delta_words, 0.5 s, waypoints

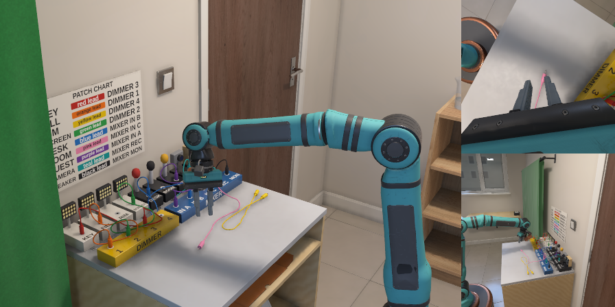R -64 825 1399, 6 94 -32, -98 0 -19, 26. Camera 949, 1 41 91, 100 -2 0

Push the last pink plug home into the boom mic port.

R left 7 down 76 away 6 tipnear 16 cw 24
